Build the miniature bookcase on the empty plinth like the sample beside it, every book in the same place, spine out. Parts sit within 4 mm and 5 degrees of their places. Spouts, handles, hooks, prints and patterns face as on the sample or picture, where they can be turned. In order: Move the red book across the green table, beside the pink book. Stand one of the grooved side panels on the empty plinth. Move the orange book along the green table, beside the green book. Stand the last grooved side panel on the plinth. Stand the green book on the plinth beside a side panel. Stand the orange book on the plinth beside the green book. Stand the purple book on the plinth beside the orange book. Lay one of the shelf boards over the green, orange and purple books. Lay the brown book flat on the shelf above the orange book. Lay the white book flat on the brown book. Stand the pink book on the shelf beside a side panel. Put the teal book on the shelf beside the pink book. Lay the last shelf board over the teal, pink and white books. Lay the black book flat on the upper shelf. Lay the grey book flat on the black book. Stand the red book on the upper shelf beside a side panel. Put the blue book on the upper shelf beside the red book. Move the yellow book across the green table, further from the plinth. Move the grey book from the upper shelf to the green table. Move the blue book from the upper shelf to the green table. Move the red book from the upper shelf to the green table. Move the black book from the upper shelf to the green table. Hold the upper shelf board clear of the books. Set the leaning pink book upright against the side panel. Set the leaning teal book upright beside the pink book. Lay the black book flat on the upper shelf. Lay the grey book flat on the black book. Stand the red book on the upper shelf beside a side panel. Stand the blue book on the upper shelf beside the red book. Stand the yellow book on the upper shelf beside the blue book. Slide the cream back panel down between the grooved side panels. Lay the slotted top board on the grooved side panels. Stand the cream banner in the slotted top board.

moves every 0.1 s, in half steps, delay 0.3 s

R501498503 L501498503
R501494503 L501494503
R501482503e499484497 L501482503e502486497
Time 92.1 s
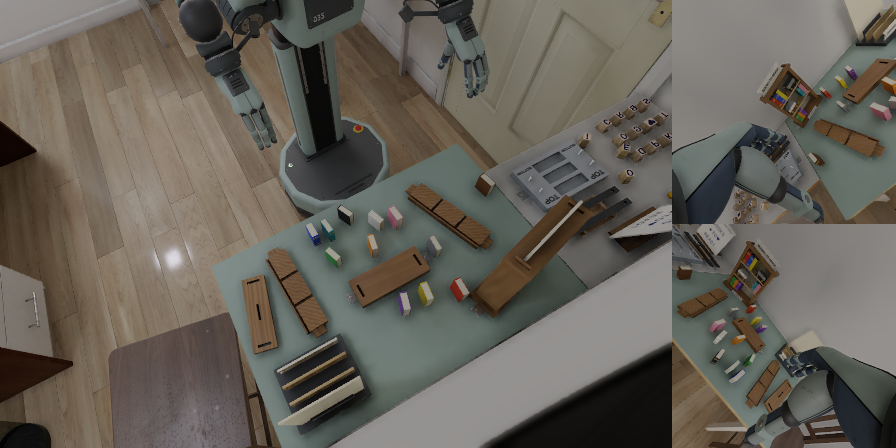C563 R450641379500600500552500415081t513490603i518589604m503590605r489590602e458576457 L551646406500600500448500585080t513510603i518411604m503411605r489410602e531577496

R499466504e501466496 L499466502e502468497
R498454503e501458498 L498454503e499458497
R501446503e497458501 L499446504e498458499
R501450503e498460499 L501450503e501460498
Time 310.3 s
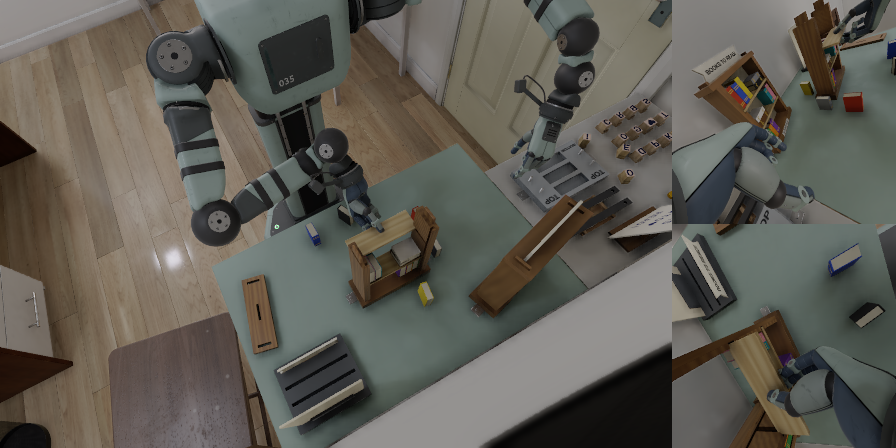C563 R507681336563512423488599506001t512531604i520545605m505544606r491534548e428655332 L588687379470595505514500599037t513495604i513427605m505464562r492466556e583617460

hold
R501498494
R505498487
R508498480
R511498474
R512498477
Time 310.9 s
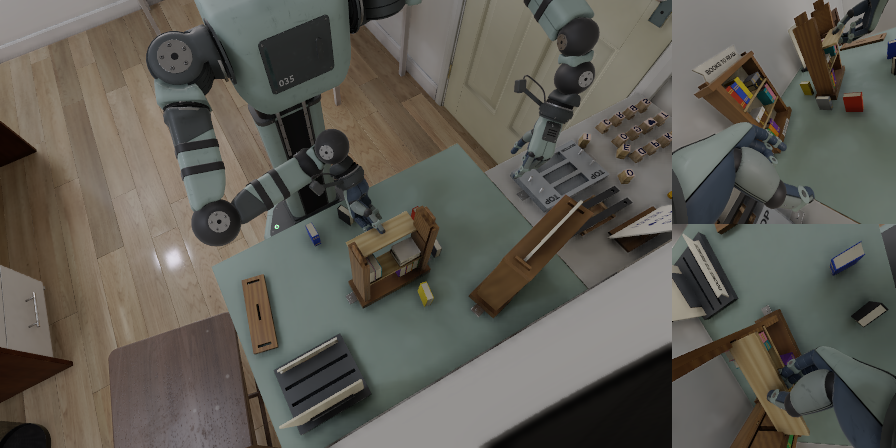C563 R508681335563512423488599506001t512531604i520545605m505544606r491534548e428656332 L588687379470595504514500599037t513495604i513427605m505464562r492466556e583617460

R507498481
R505498487
R502498492
R499498497
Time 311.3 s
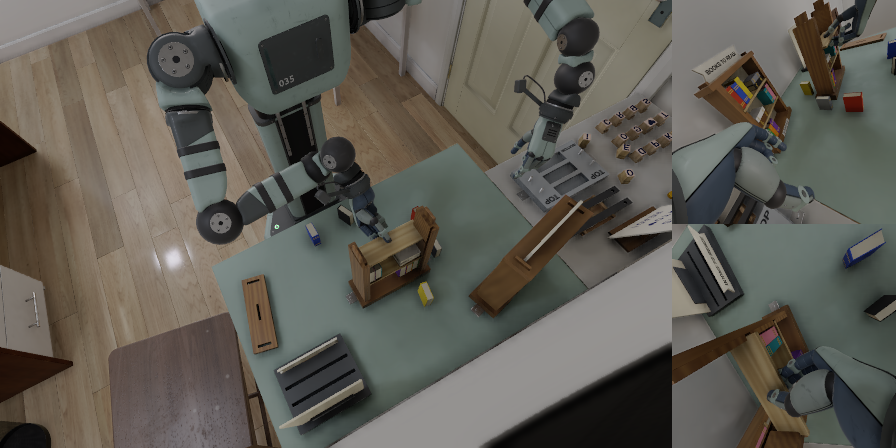C563 R510681330563512423488599506001t512531604i520545605m505544606r491534548e427662336 L588687379470595505514500599037t513495604i513427605m505464562r492466556e583617460

hold
hold
hold
hold
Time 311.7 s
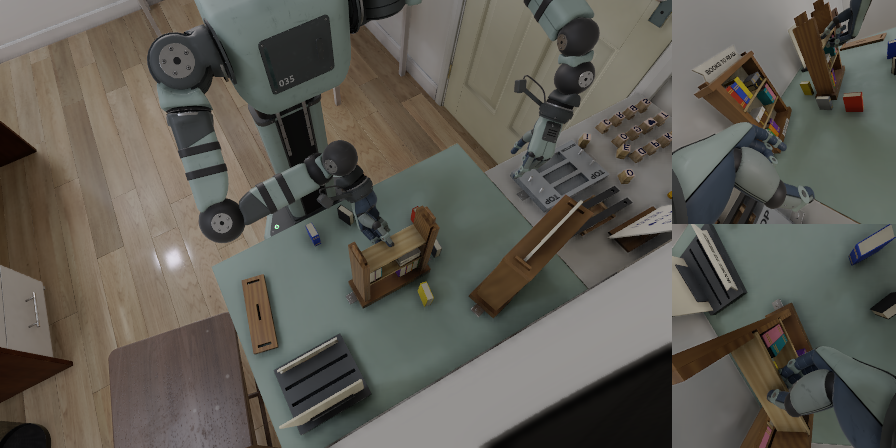C563 R511681328563512423488599506002t512530604i519546606m506544606r491533548e427665338 L588687379470595505514500599037t513495604i513427605m505464562r492466556e583617460

Rt500507498i499497499m500496498r500499500
Rt500501500i500499500m500499500r500500499
Rt500499500i500501500m500501500r500501500
Rr500501500
Rt500499499i500501499m500501499
Ri500501500m500501500
Rt500495500i500506500m500505500
Rt500493500i500508500m500510499r500499504
Rt500495501m500508499r500499505
Rr500500506
Rt500501500
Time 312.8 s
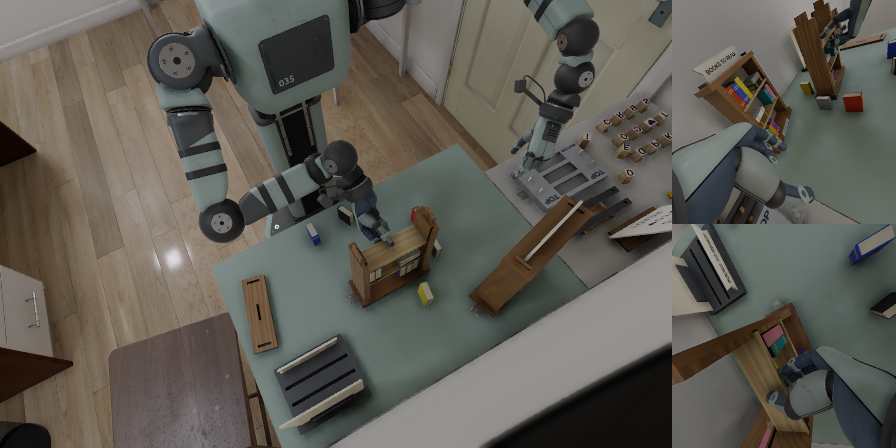C563 R511681328563512423488599506007t512528604i520548605m506547606r491534548e427664338 L588687379470595504514500599037t513495604i513427605m505464562r492466556e583617460

Rt500501500r500501503
R494500508
R488498519
R486494527497498501500
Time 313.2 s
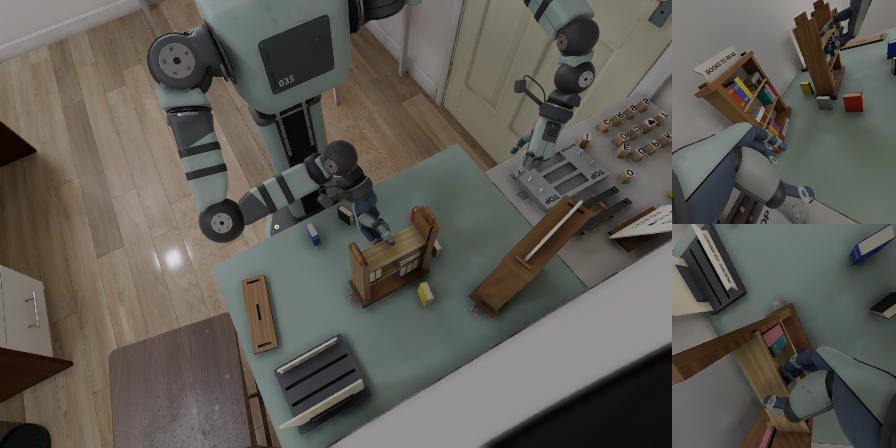C563 R511681328563512423488599506019t512523605i520555605m506555605r491533554e427664338 L588687379470595505514500599037t513495604i513427605m505464562r492466556e583617460

R488490532491492504500
R492486532483484507500
R501478525477474510500
R504478518476474512500
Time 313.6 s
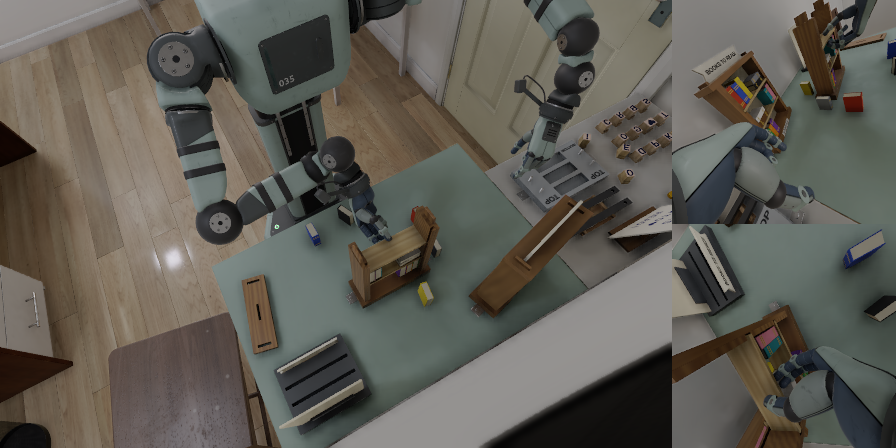C563 R510680331563512424488599505019t512524604i520555605m506555605r491534555e428660335 L588687379470595505514500599037t513495604i513427605m505464562r492466556e583617460

R503484513482482509500
R500490509489488503500
hold
hold
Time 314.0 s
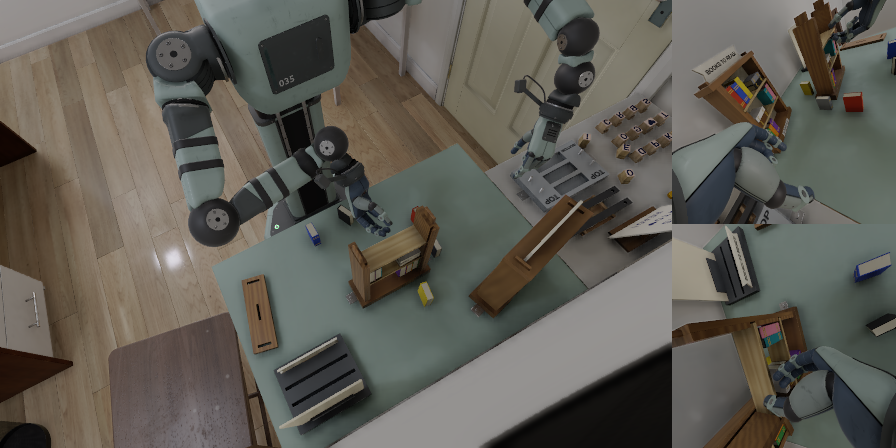C563 R510677337573506432482598489019t512524604i520555605m506555605r491534555e430650329 L588687379470595504514500599037t513495604i513427605m505464562r492466556e583617460

hold
Rt500499500i500501500m500499500
Rt500492501i499510502m499494497
Rt500480502i498522502m499484481
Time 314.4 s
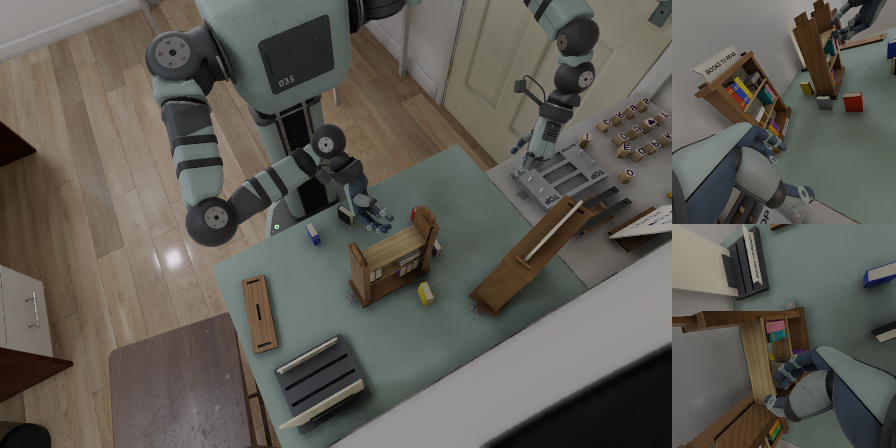C563 R511675338578504437480596481019t512524604i520555605m506555605r491534555e430648328 L588687379470595505514500599037t513495604i513427605m505464562r492466556e583617460

Rt500472500i495528500m499483467
Rt500473498i494524497m501488466
Rm501498479
Rm500499491
Ri499502499m500500495
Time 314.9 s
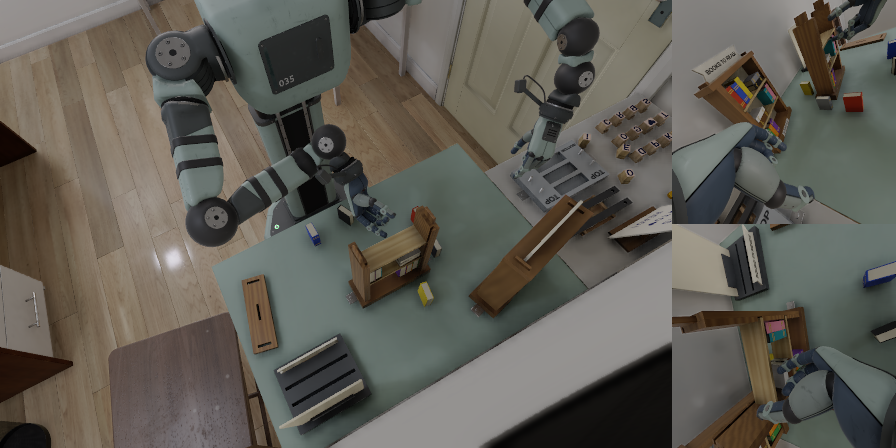C563 R511675338578504437480596481038t512507607i518575608m504540587r491534555e430648328 L588687379470595504514500599037t513495604i513427605m505464562r492466556e583617460

Rm500500496
R497500501496496503500t500507501i499497501
R496504503493490505500t500511501i499494501
R498512504486480509500t500513501i500492501
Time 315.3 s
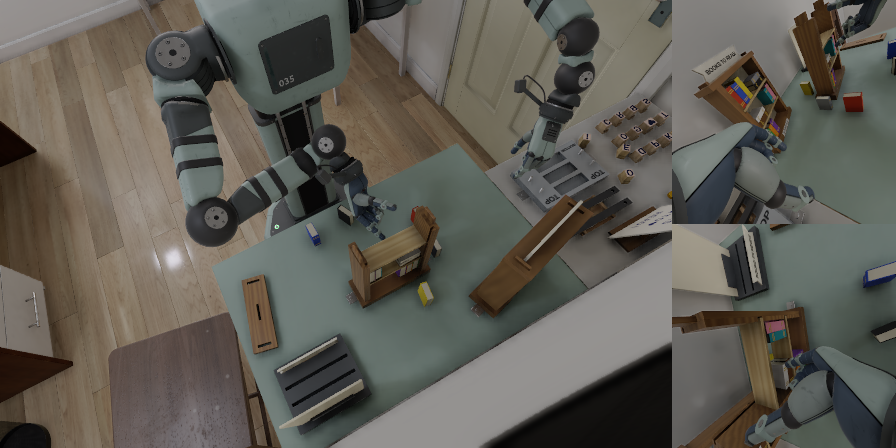C563 R511675338577504437480596481059t512490603i513588604m505536566r491534555e430648328 L588687379470595504514500599037t513495604i513427605m505464562r492466556e583617460

R497520505477468513500t500506500i500490500
R494526508469458518500t500505500i500497500
R493526510462450521500i500497500
R492526516460446520500t500503500i501500500
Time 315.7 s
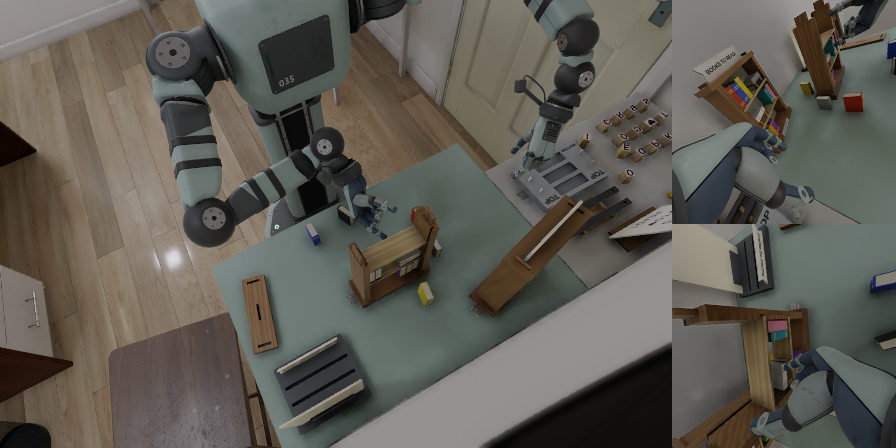C563 R511677338582503443478594474047t512500605i512581606m505537563r491534555e428648328 L588687379470595504514500599037t513495604i513427605m505464562r492466556e583617460

R487524520463448519500t500507500i500494500m500500499r500500499e555394485
R484520519460448520500t500501500i500500499r500499500e572416503
R478518520459446519500i499500500e553460507
R473512522458446517500t500497500i500501500r500500501e522482505
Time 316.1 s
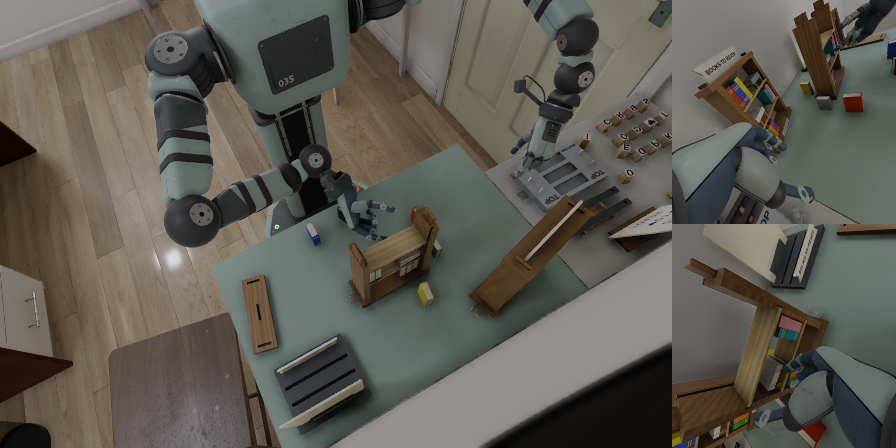C563 R511683341597505475481579442039t512505604i513576606m505537563r491534555e427635324 L587687379470595505514500599037t513495604i513427605m505464562r492466556e583617460

R468510526459446515500i500499500m500500501e498488499
R467510530457446514500e475490492
R468510531458446512500e471486492 Le502498496
R467512533458444512500
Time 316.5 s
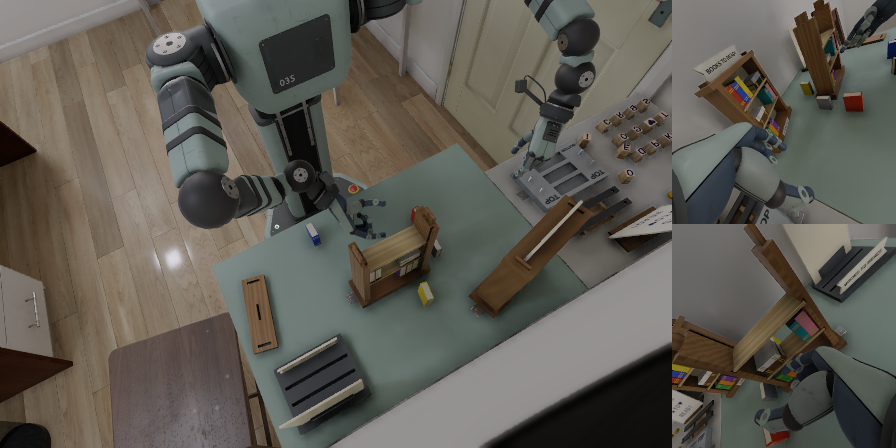C563 R509686346599515507497559419037t512506605i512575605m505537562r491533555e439623325 L588687379470595504514500599037t513495604i513427605m505464562r492466556e583617460

R463514533456444511500
R459522535459444510500
R457526536460444509500
R456532534462448508500
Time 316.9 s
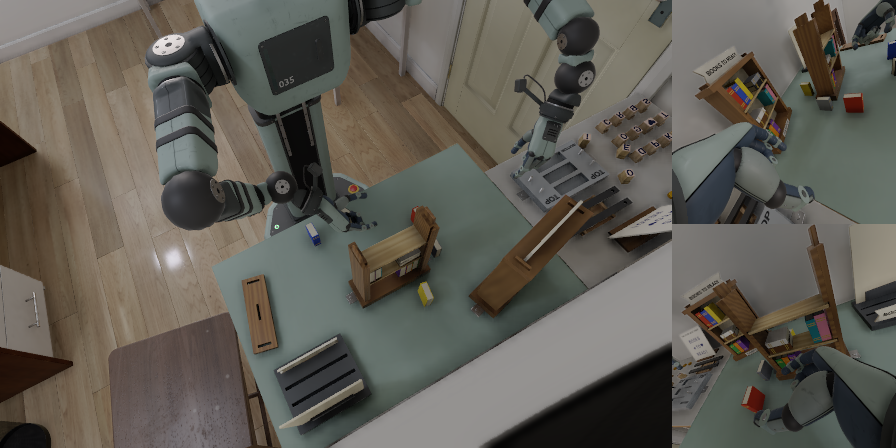C563 R501690354584536542533528410037t512505605i513573605m505537563r491534556e434620323 L588687379470595504514500599037t513495604i513427605m505464562r492466556e583617460

R460538529468456506500
R473540522478470504500
R486534511487486503500
R494524504495494502500
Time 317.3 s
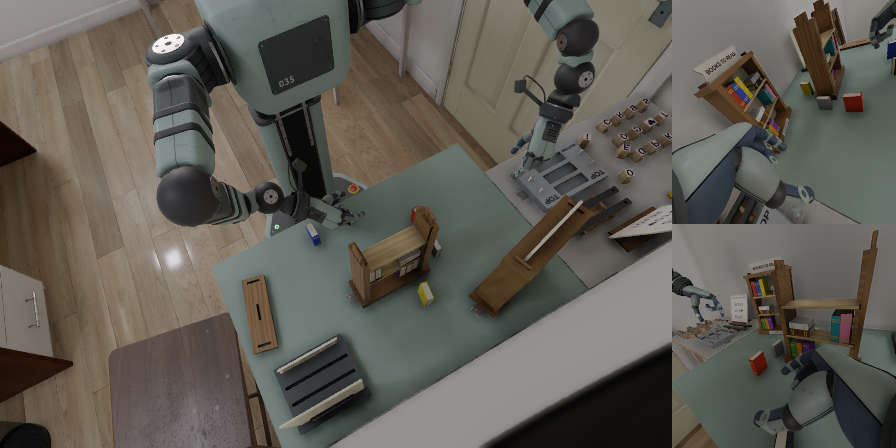C563 R491696362559557557567505426037t512505605i513573605m505537563r491534556e434617323 L588687379470595505514500599037t513495604i513427605m505464562r492466556e583617460

R497510501
hold
hold
hold
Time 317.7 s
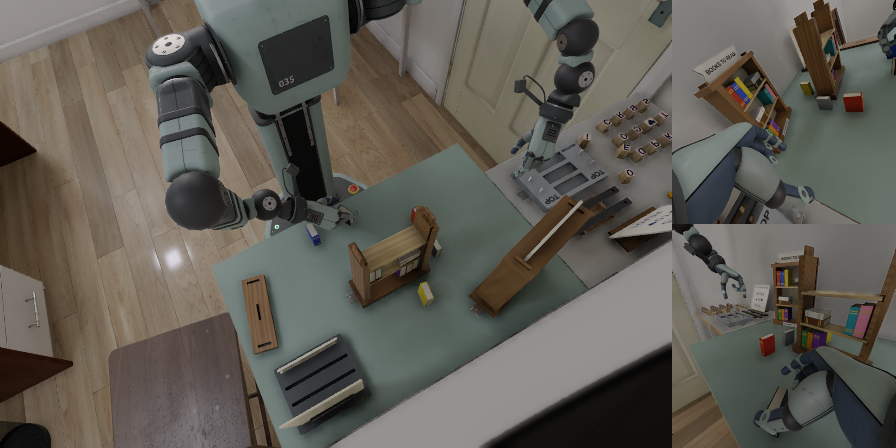C563 R487704365550564558577499436037t512505605i513573605m505537563r491534556e435621324 L588687379470595504514500599037t513495604i513427605m505464562r492466556e583617460

hold
R497506501
R497516501
R497524501
R496530500501502498500
R496526500
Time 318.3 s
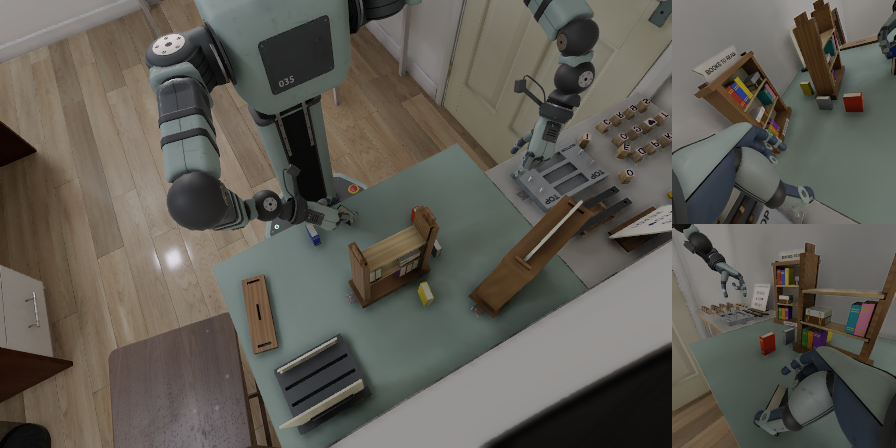C563 R487705365549565558577499436037t512505605i513573605m505537563r491534556e435622324 L588687379470595504514500599037t513495604i513427605m505464562r492466556e583617460

R498518499
R498508499
hold
R497500501
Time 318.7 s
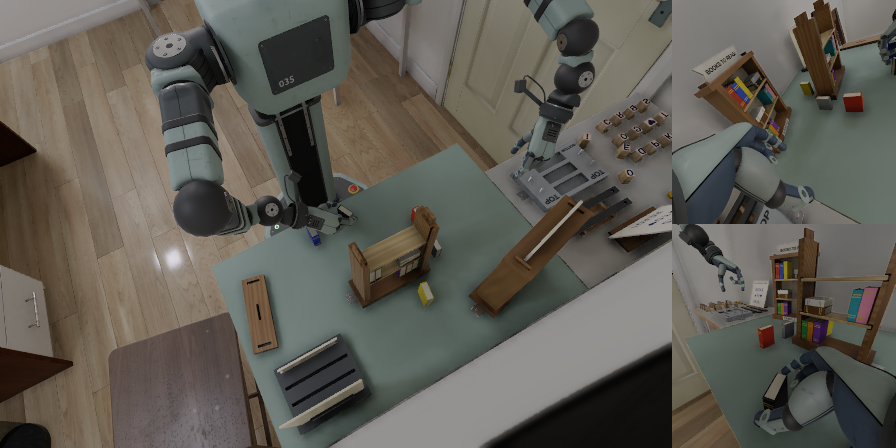C563 R487710365550564558576499435037t512505605i513573605m505537563r491534556e435628324 L588687379470595504514500599037t513495604i513427605m505464562r492466556e583617460

hold
Rt500501500i500498500
Rt500504500i500495500
Ri500495500
Rt500504500i500495500
Rt500504500i500495500
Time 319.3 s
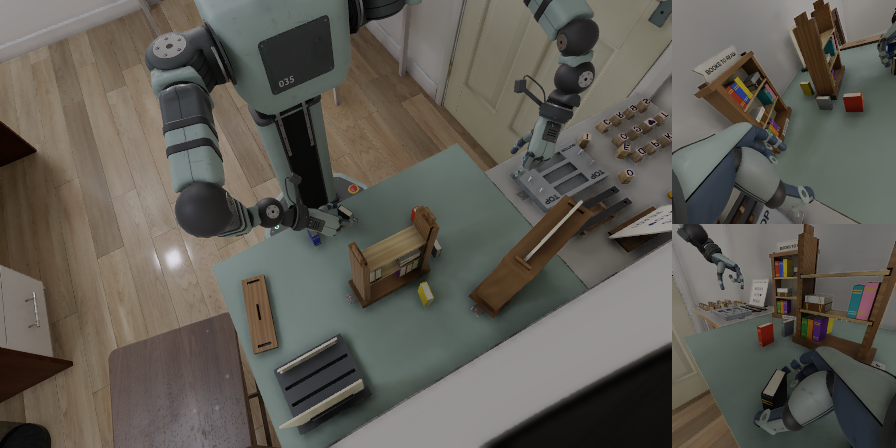C563 R487712365550564558576499435037t512505605i513573605m505537563r491534556e435629324 L588687379470595504514500599037t513495604i513427605m505464562r492466556e583617460

Rt500504500i500495500
Rt500504500i500495500
Rt500504500i500495500
Rt500504500i500498500
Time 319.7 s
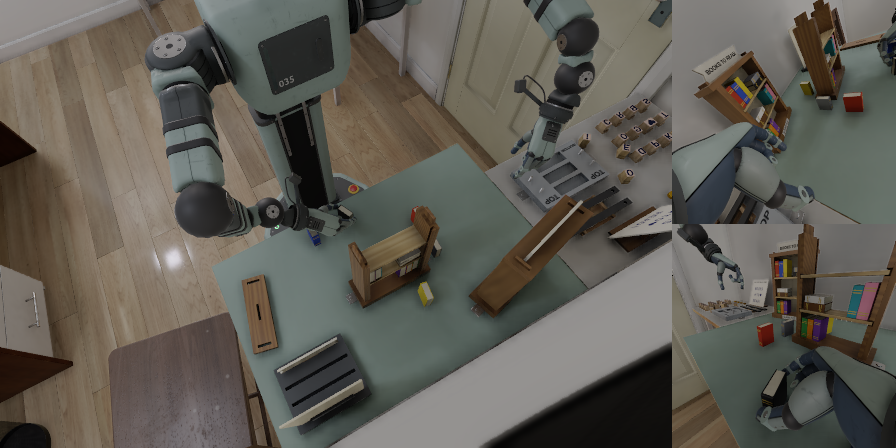C563 R487712365550564558576499435030t513510605i513567605m505537563r491534556e435629324 L588687379470595504514500599037t513495604i513427605m505464562r492466556e583617460

Rt500503500i500497500m500500499r500500499
Rt500508499i501492499m500500498r500500498
Rt501512498i502487497m500500497r500500497
Rt501512498
Rt501514498i501486497m500500497r500500498
Rr500500498
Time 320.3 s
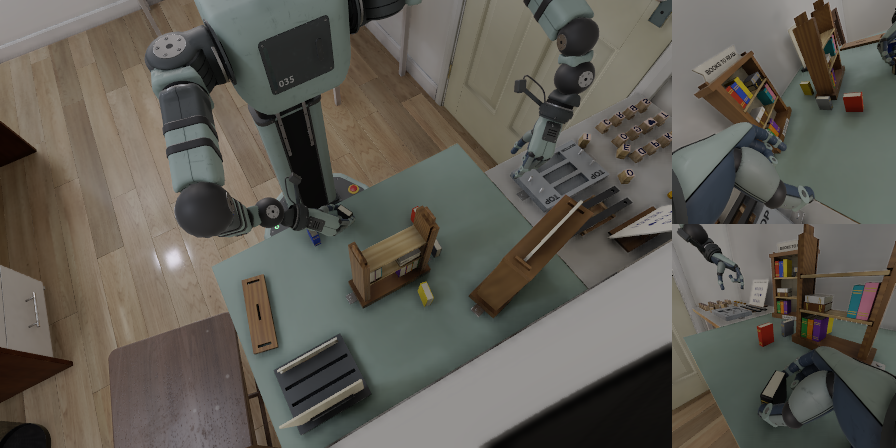C563 R487712365550564558576499435024t513513605i513563606m505537561r491534555e435629324 L588687379470595504514500599037t513495604i513427605m505464562r492466556e583617460

Rm500500497r500500498e474498493
Rr500500498e443502489
R496498503e429508490
Rm500500498r500500498e427510494
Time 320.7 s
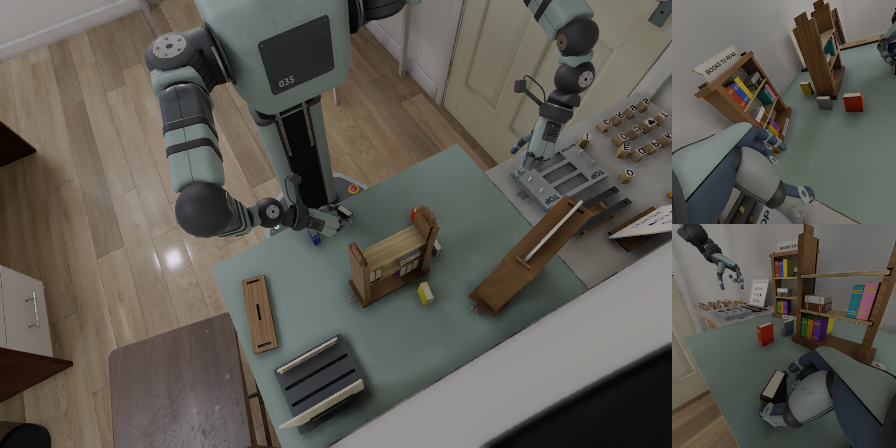C563 R487712365550564558576499435023t513513605i513562605m505537558r491534552e435629324 L588687379470595504514500599037t513495604i513427605m505464562r492466556e583617460

Re428514499
Re428518504
Rm500500498r500501498e430522509
Re435522512
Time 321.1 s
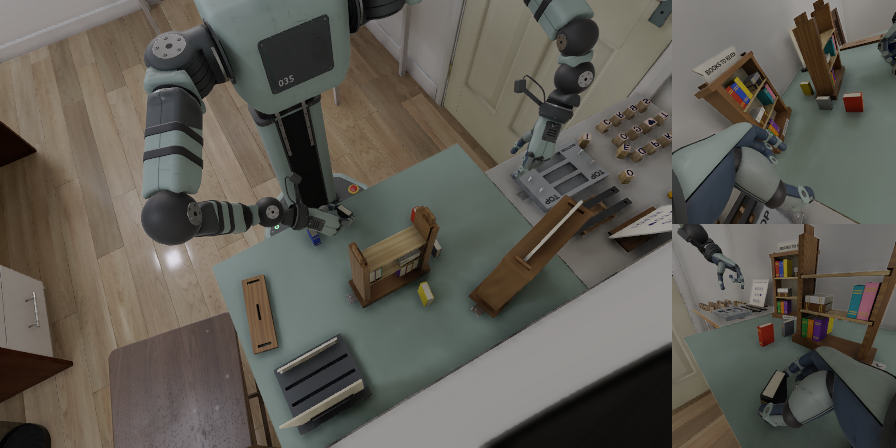C563 R487712365550564558576499435023t513513605i512562605m505537556r491534550e420631322 L588687379470595504514500599037t513495604i513427605m505464562r492466556e583617460

R499498502e438524515
Rm500501499r500501499e443528520
R497496501e452522518
R497486501e470504510
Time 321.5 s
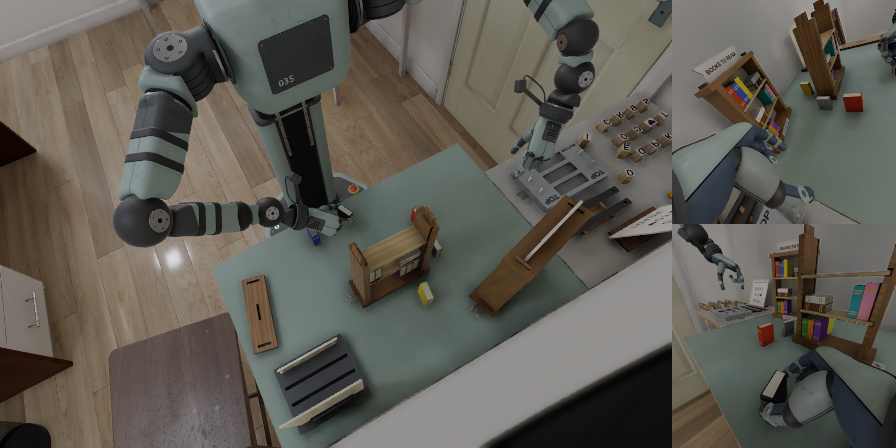C563 R487712365550564558576499435023t513513605i512562605m505537554r491535548e405636324 L588687379470595505514500599037t513495604i513427605m505464562r492466556e583617460

R499470497499500502500e487482500
R506448483493502510500e497452489
R515430472486506518500
R523414460482510527500
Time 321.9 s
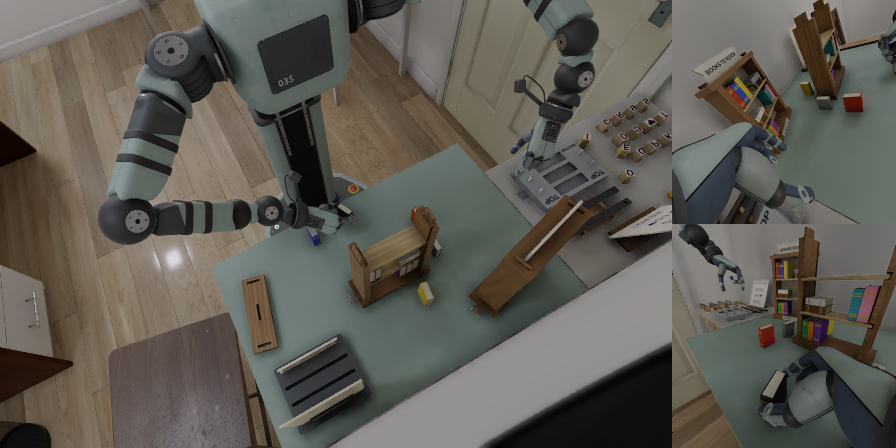C563 R487710365550564558576499435024t513513605i512562605m505538553r491536547e395640328 L588687379470595504514500599037t513495604i513427605m505464562r492466556e583617460

R528404454476514533500
R530400446472514537500
R533402440470516541500
R537408432466518545500
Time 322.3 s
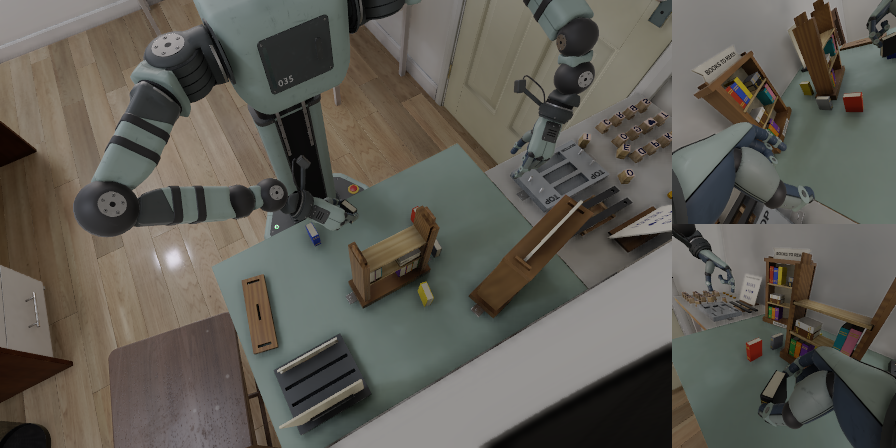C563 R490697358544575550573503432024t513513605i512562605m505538553r491536547e397624324 L588687379470595505514500599037t513495604i513427605m505464562r492466556e583617460

R541418424462520548500e636362586
R543438425459522549500e636414590
R544462428459520549500e637458584
R537484436465516543500
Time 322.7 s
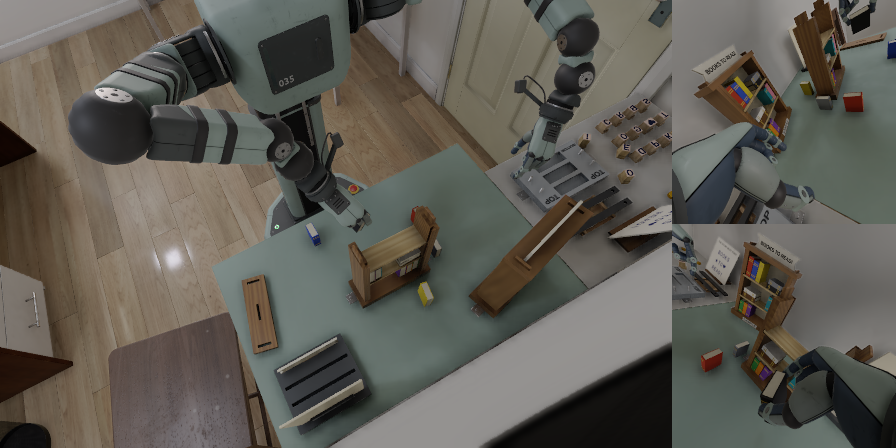C563 R499674342519596522562506421024t513513605i512562605m505538553r491536547e422585330 L588687379470595505514500599037t513495604i513427605m505464562r492466556e583617460

R524502449475512532500
R509514464486506518500
R498518481495502506500
R493512492
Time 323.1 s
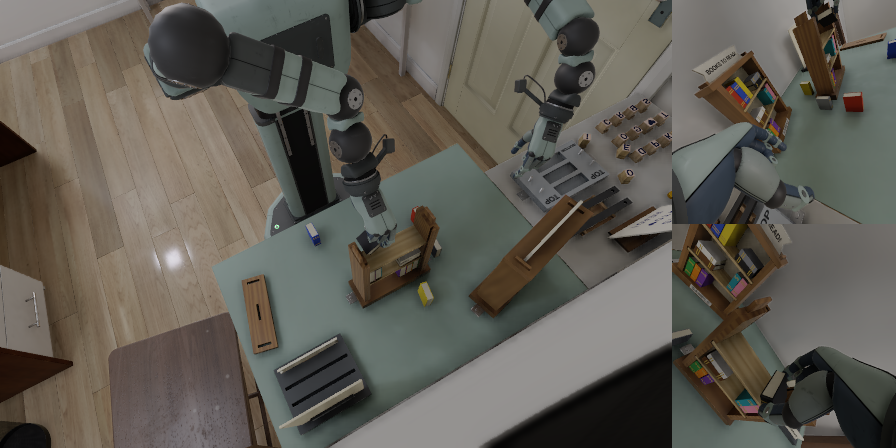C563 R507667327487599494549501413024t513513605i512562605m505538553r491536547e449573347 L588687379470595504514500599037t513495604i513427605m505464562r492466556e583616460

R496504500498500499500
hold
R499498502
hold
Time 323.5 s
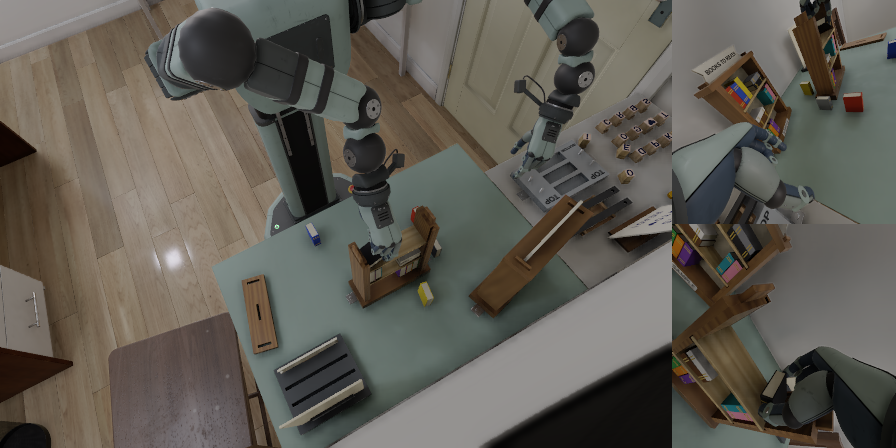C563 R507670322482598491547500412024t513513605i512562605m505538553r491536547e456576349 L587687379470595505514500599037t513495604i513427605m505464562r492466556e583616460

hold
hold
R495504497
R494508495
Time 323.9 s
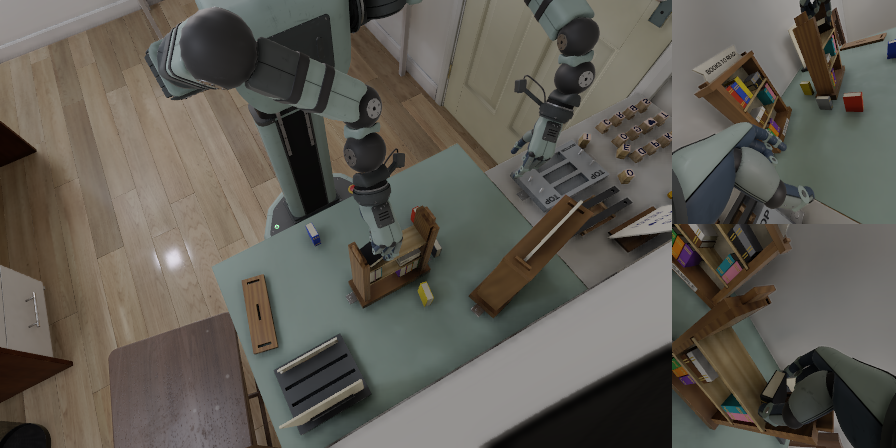C563 R507670322482598490547500412024t513513605i512562605m505538553r491536547e456576349 L588687379470595504514500599037t513495604i513427605m505464562r492466556e583616460

R495514497499502502500
R497516501
R501516503500500500500
R503516504
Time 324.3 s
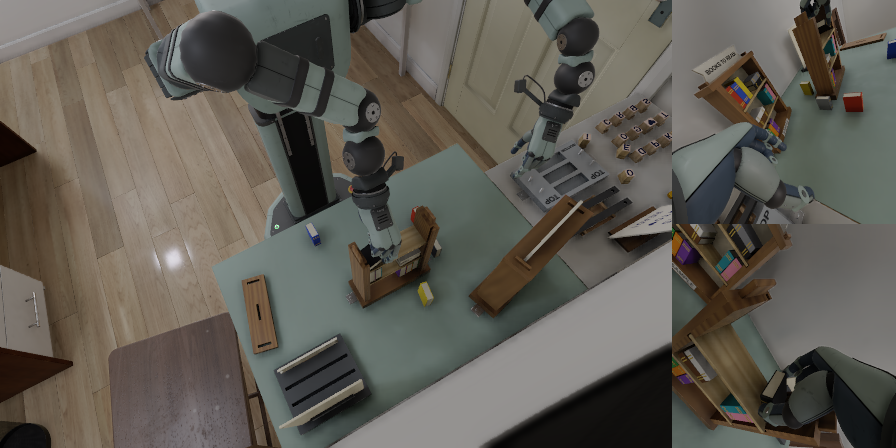C563 R507671322482598490547500412024t513513605i512562605m505538553r491536547e456577349 L588687379470595504514500599037t513495604i513427605m505464562r492466556e583616460

R501516503
R499514502
R499510502
hold
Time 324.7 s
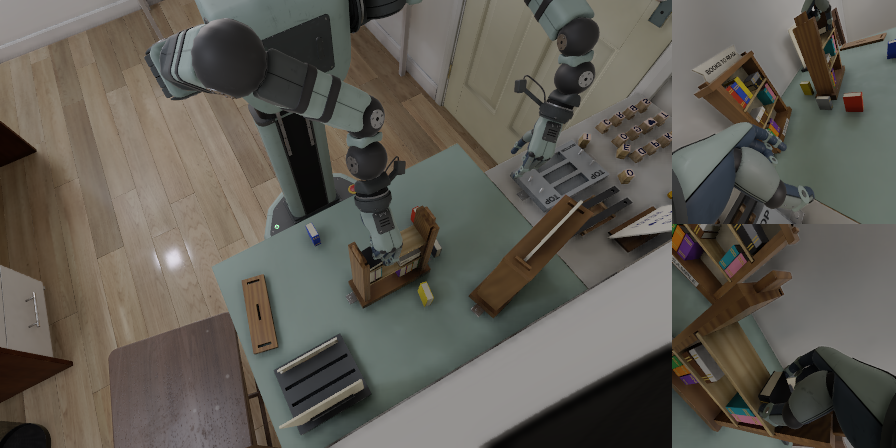C563 R507676322481598490546500411024t513513605i512562605m505538553r491536547e459579349 L588687379470595504514500599037t513495604i513427605m505464562r492466556e583616460

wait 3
Rt500507499i501493499
Rt501500500i500500501
Rt500499500i500501500
hold
Rt500499500i500501499
Rt500499500
Rt500495500i500505500
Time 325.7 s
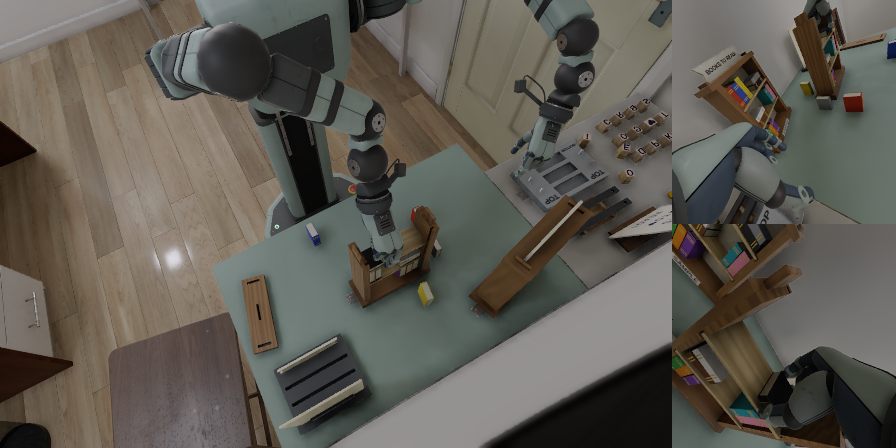C563 R508677322481598490546500411026t512512605i512564605m505538553r491536547e460581349 L588687379470595505514500599037t513495604i513427605m505464562r492466556e583616460

Rt500492500i500509500m500499504r500499504
Rt501494500m500498506r500498505
Ri501505500m500499506r500498507
Rm500500505
Rm500500504r500500503
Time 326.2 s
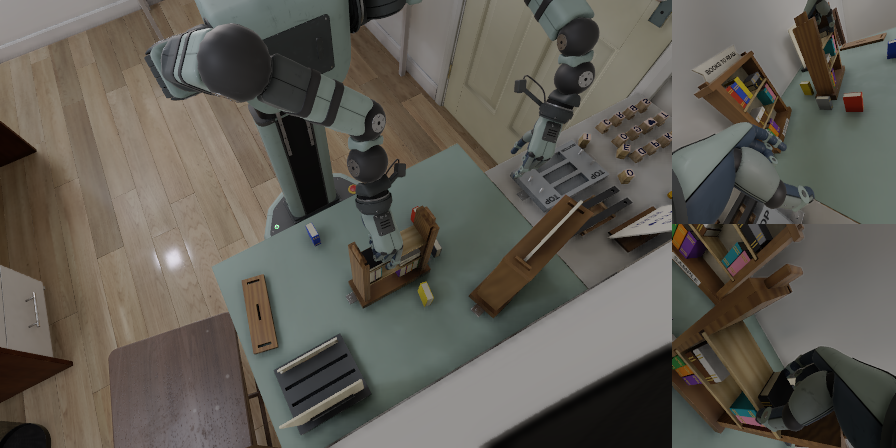C563 R508677322481598490546500411035t512506605i512570605m505537555r491535549e460581348 L588687379470595505514500599037t513495604i513427605m505464562r492466556e583616460

R497490501 L493500496501498498500
R497478501r500500501 L484502492500496496500
R490462502502500501500t500501500r500500501 L468504479501492489500
R479444501504500500500 L449508465502486483500
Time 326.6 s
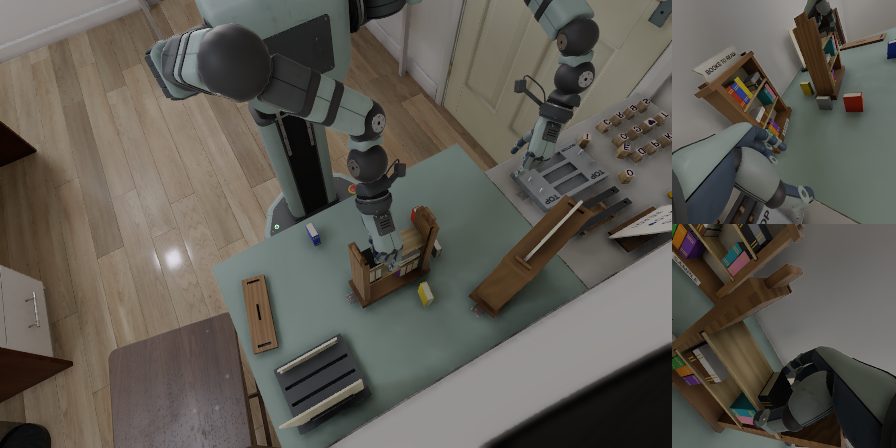C563 R508677322481598490546500411038t513504605i513573605m505536561r491534554e460581348 L588687379470595504514500599037t513495604i513427605m505464562r492466556e583616460

R463426497511498501500 L427514449503480477500
R446408495514498503500 L410518434502474470500e510498445
R435406491517496502500 L401522426504470466500
R433420490517494502500e398464493 L401524426504470466500
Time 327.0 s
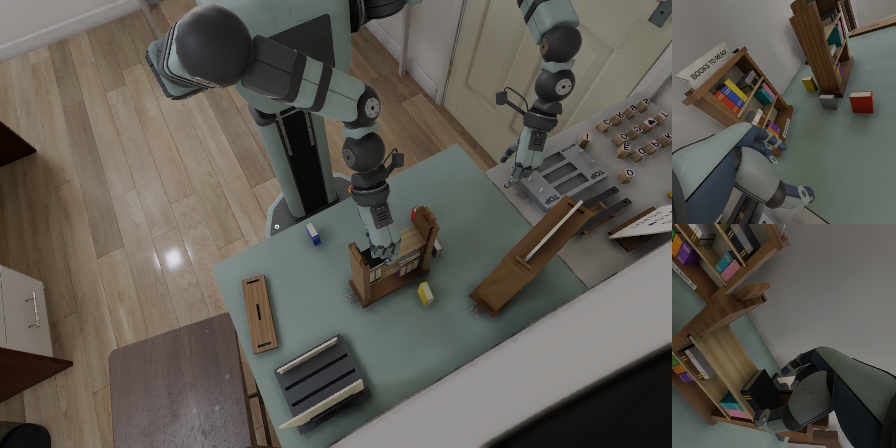C563 R505667322481598492546502411037t513505605i513573605m505536562r491534555e455575349 L580690373479598504506497600037t513495604i513427605m505464562r492466556e583616459

R427446485516492499500e396482483 L407524427504470466500
R417480478514488494500 L415522434502472470500e454494314
R408504473513484489500 L419522438501476471500e427510319
R397526469513480484500 L426530446501478476500e409520336
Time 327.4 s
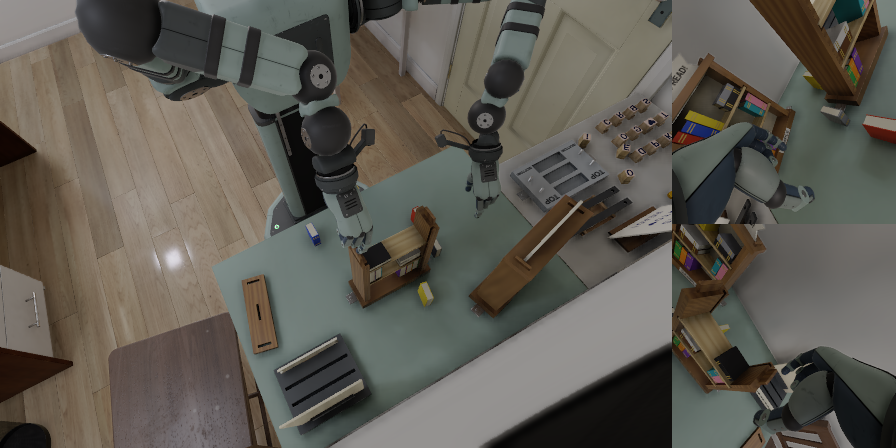C563 R493650321480598502549512414037t513505605i513573605m505536562r491534555e434564348 L562694359500600505486495599037t513495604i513427605m505464562r492466556e585614438

R388546465515476480500 L439534457501482480500e403516369
R390560464513476480500 L465532475501490489500
R397566465510478480500 L487524491500496496500
R405570467510478480500 L499514502
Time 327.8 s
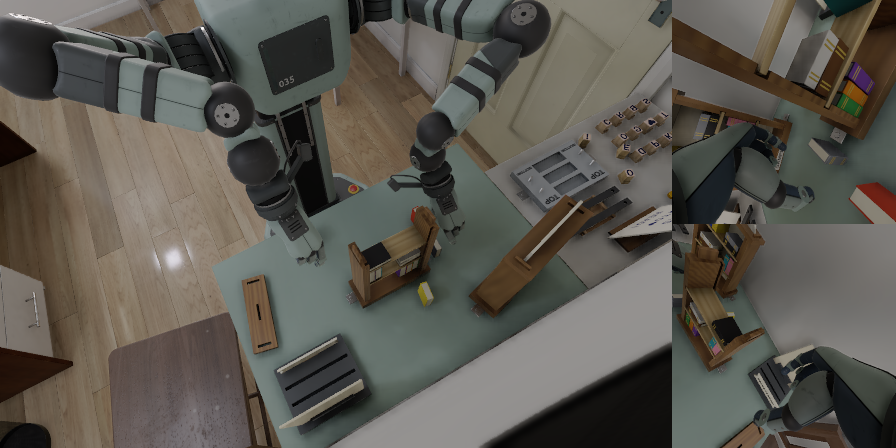C563 R474650314486599510560516422037t513505605i513573605m505536562r491534555e405568342 L546700345520598509467498594037t513495604i513427605m505464562r492466556e570615400

R407572466508476480500
R406578463508476480500
R408578464508478480500
R420570468505482482500
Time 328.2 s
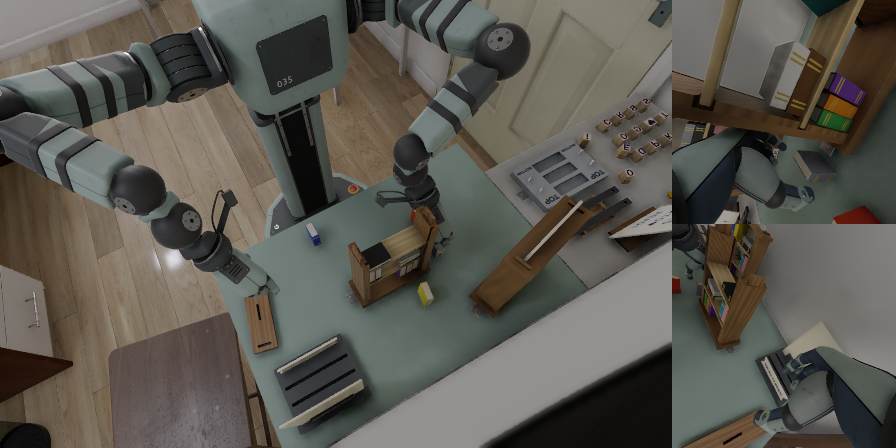C563 R451664306500598518575512435037t513505605i513573605m505536562r491534555e374589342 L541706342525596511463499593037t513495604i513427605m505464562r492466556e561618390

R436556476503484486500
R458536485503488490500
R479520494501494494500
R489508499
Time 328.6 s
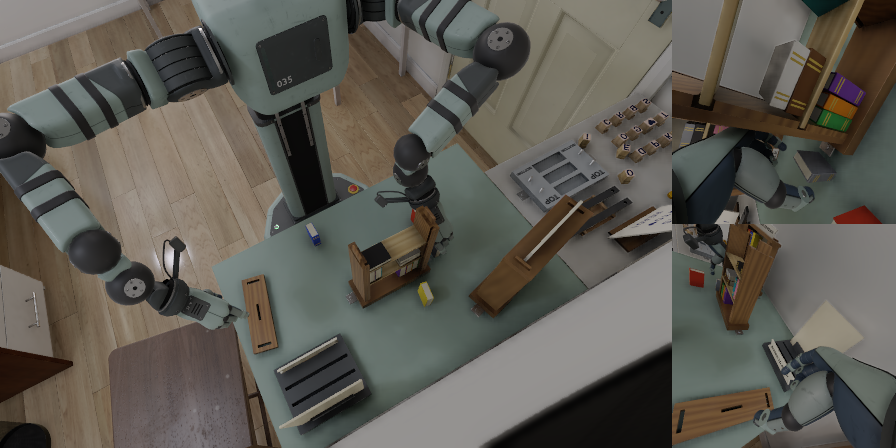C563 R430683297512596525587502450037t513505605i513573605m505536562r491534555e363606346 L541706342525596511463499593037t513495604i513427605m505464562r492466556e562618390

hold
hold
hold
hold
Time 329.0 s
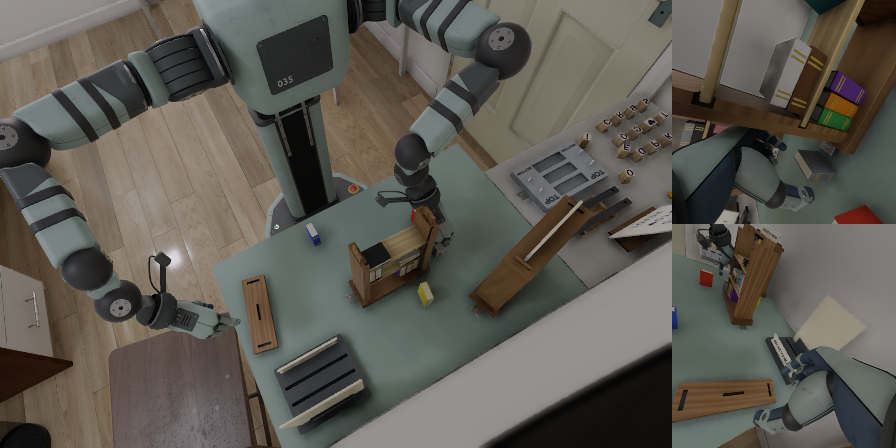C563 R425687295515595526589499454037t513505605i513573605m505536562r491534555e363609345 L542706342524596511463499593037t513495604i513427605m505464562r492466556e562618390

hold
R504496505 L503500504
R506496505
hold
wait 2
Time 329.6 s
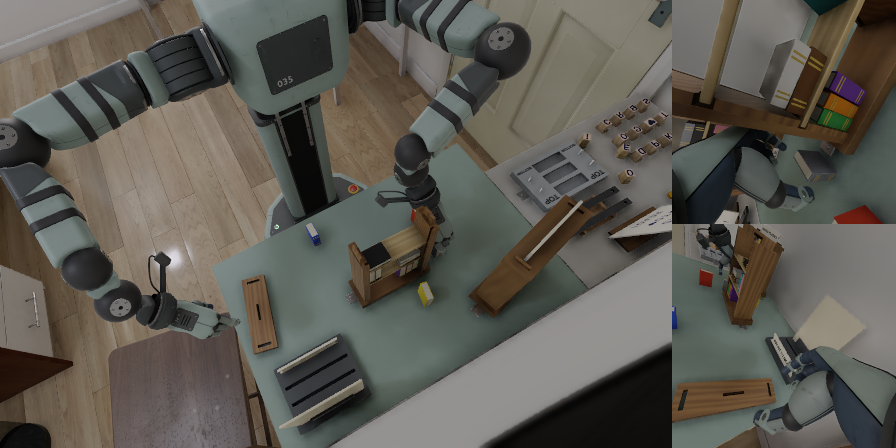C563 R425687295515595527589499454037t513505605i513573605m505536562r491534555e363608345 L542706342524596511463499593037t513495604i513427605m505464562r492466556e562618390

L501506503
L501514503498500499500
L501522503
L499528502
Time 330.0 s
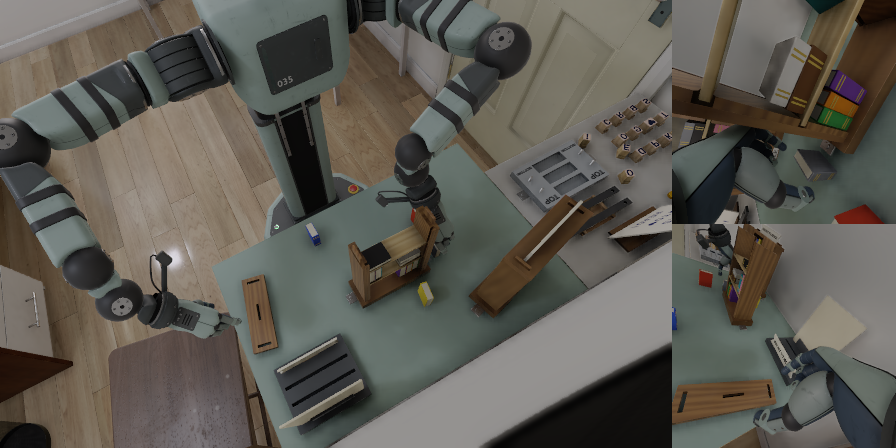C563 R426687295515595526589499454037t513505605i513573605m505536562r491534555e363608345 L542706342524596511463499593037t513495604i513427605m505464562r492466556e562618390

L499524502
L499516502
L499508502
hold
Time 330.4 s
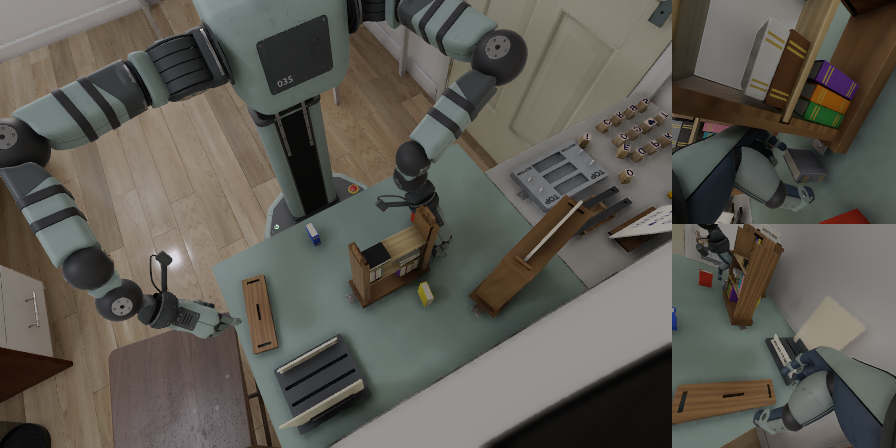C563 R426687295515595526589499454037t513505605i513573605m505536562r491534555e363608345 L542711342525596510463500593037t513495604i513427605m505464562r492466556e561621389

hold
L501498503
Lt500498500i500502500
Lt500494500i500505500
hold
Lt500495500i500505500
Lt500495500i500505500
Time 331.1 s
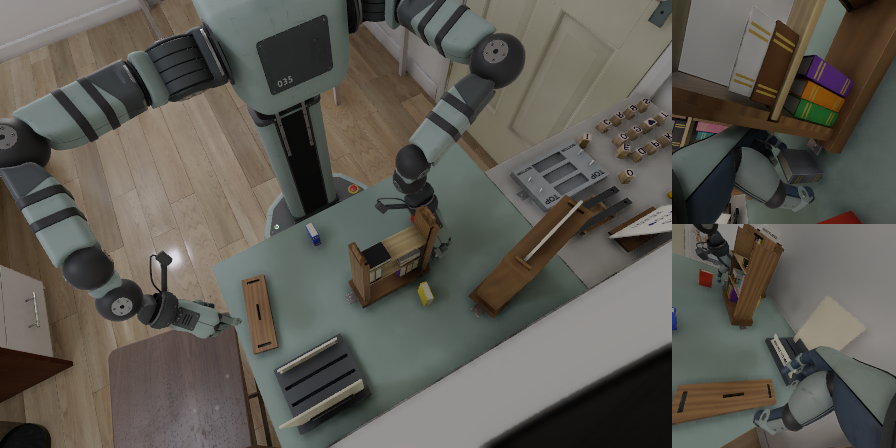C563 R426687295515595526589499454037t513505605i513573605m505536562r491534555e363608345 L542713342525596510463500593037t513495604i513427605m505464562r492466556e561623389

Li500505500
Lt500496500i500505500
Lt500496500i500505500
Lt500498500i500503500
